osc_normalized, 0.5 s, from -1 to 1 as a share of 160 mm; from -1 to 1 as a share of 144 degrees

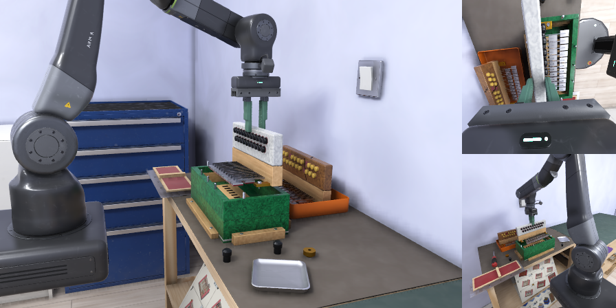R 533 15 225, 0 -4 -100, -100 0 0, 25. Base. Camera 161 -893 387, 32 92 -23, 95 -32 1

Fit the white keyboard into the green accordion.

[-0.001, 0.030, -0.089, 0.000, 0.000, 0.000, 0.99, 0.000, 0.000, 0.000]
